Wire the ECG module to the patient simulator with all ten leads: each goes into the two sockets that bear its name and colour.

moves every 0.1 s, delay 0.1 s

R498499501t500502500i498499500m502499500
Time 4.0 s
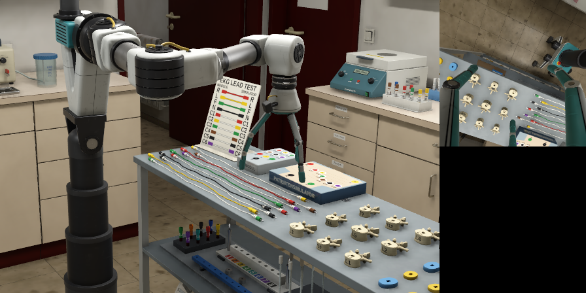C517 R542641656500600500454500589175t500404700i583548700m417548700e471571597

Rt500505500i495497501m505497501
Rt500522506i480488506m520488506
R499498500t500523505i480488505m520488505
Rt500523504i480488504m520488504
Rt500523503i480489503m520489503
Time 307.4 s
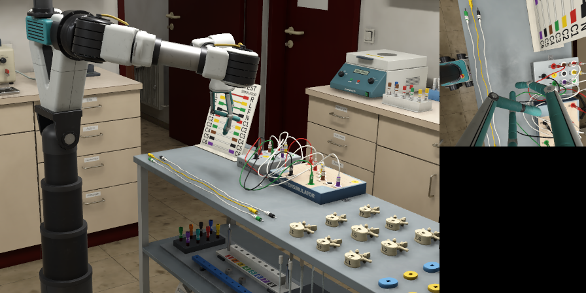C517 R501658806497599512599504487040t500553654i511507699m488506699e513586706

R452513530503527521500e494519515
R452518528506527520500
R453519527509526520500
R453521527510526519500
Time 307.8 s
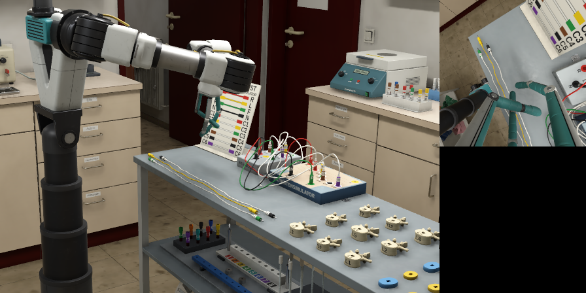C517 R483664817478595521585529457040t500553654i511507699m488506699e511594711

R452521527511527519500
R452523527511527519500
R452525527511526518500
R459531525509521515500
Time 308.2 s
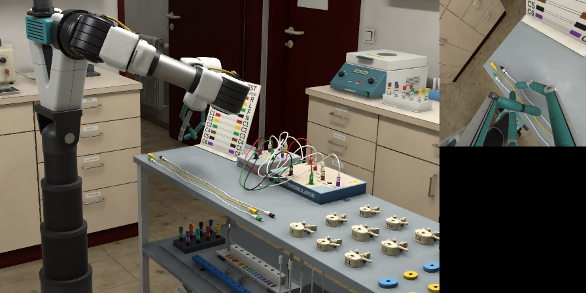C517 R466672828467585542558553438040t500553654i511507699m488506699e505609708

R467535522507514510500e480537499
R479535517504508505500
R487530512502503502500
R494519507
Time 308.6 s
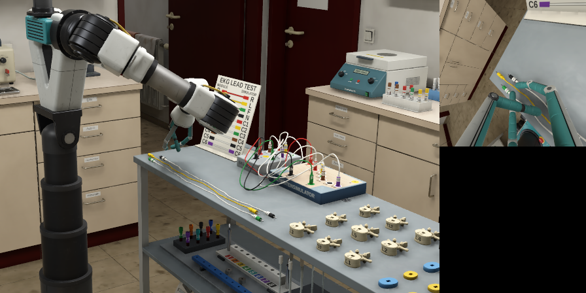C517 R457683836466579550545561435040t500553654i511507699m488506699e499621709

R496510503
R498503501
hold
hold
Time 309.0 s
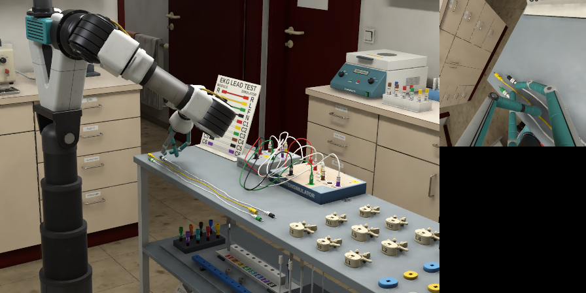C517 R456686836465579551545561435040t500553654i511507699m488506699e498622710

hold
hold
R500499500
R501500499
R502500499
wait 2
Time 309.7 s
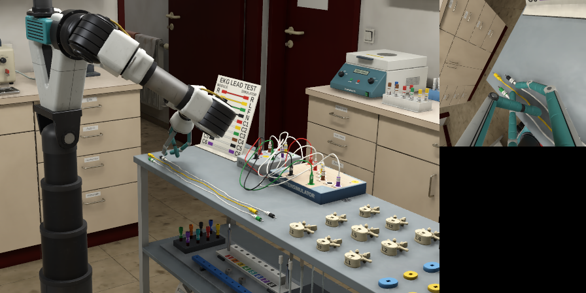C517 R457686836465579551545561435040t500553654i511507699m488506699e498622709

hold
R497502503
R495506507
R492511510
R491513511
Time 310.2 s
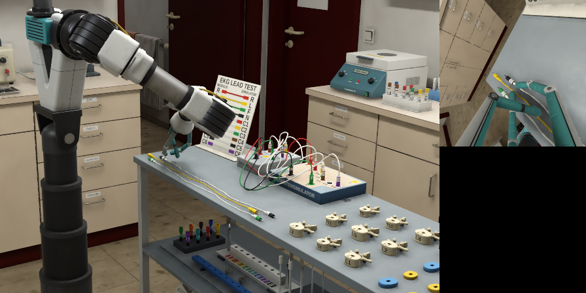C517 R457688837465579551545561435040t500553654i511507699m488506699e497623711

R492513509
R494511507
R496510505
R497508504
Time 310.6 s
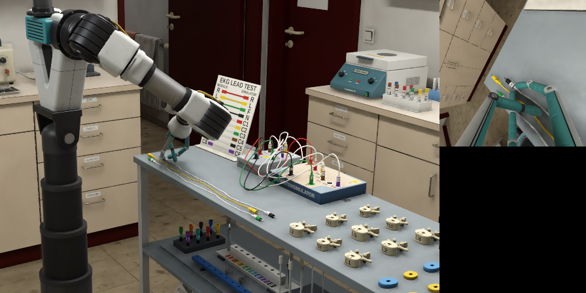C517 R455692840465579551545561435040t500553654i511507699m488506699e495625714

R498505502
R498502501
Ri501502501m500502501
Ri501503502m501504501
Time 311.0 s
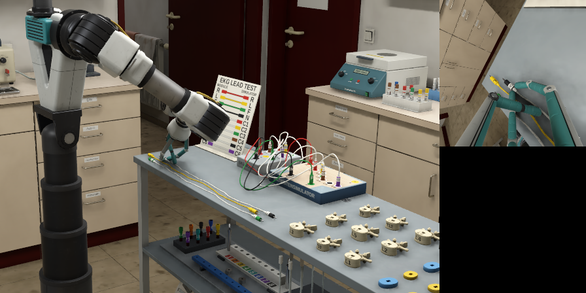C517 R454694841466579551545561435039t500553654i511505699m489505699e494626715

Ri502504503m500506502
Ri502505503m500507502
Ri485493494m516494494
hold
Ri488495495m511495496
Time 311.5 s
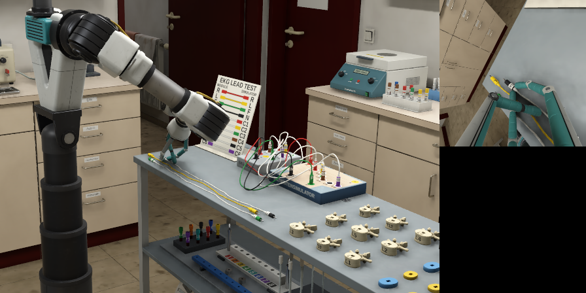C517 R454694841466579551545561435034t500553654i508503699m493504698e494626715

Ri489500497m509500498
Ri490501498m508501498
hold
Ri490500497
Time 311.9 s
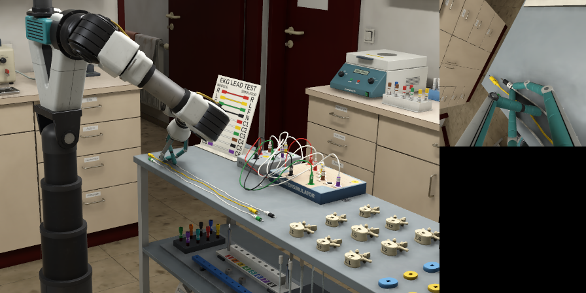C517 R454694841465579551545561435033t500553654i507502699m493503698e494626715

hold
hold
hold
R503486495498499498500e509488498
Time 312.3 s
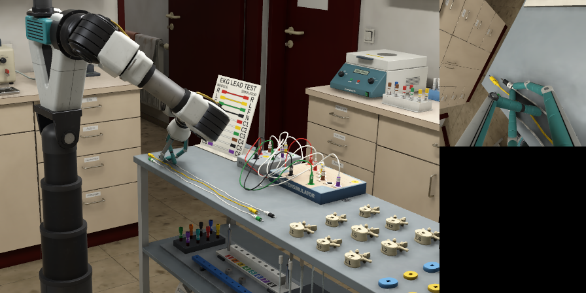C517 R454694841465579551545561435033t500553654i507502699m493503698e494626715

R508471489495497496500e516477498
R517453483492494493500e524463502
R524445481489492489500e527453509
R536443487485489484500
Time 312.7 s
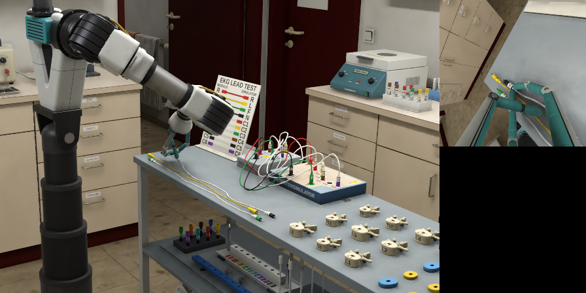C517 R458684837468584544551555433033t500553654i507503699m493504698e501616715

R545448494482487480500
R552453501481485477500
R554456504480484475500
R554458504480484475500
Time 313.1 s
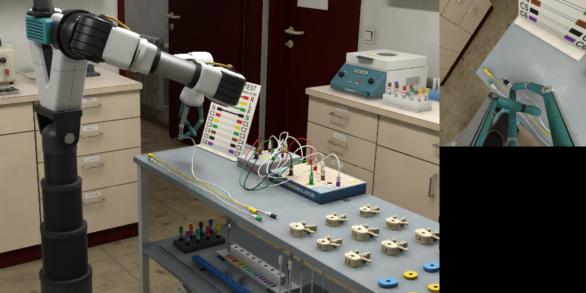C517 R473669833482595526568531434033t500553654i507503699m493504698e505601725

R554459504480485474500
R555464503482485474500e491454540
R557468503483485473500
R559476502485485472500
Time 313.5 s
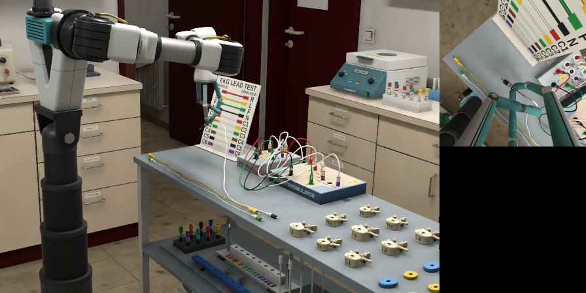C517 R498655833513599500585488448033t500553654i507503699m493504698e503579744

R561483502487485471500
R563492501490485470500
R564498500492485469500e497493506
R565502499493484469500e500498501
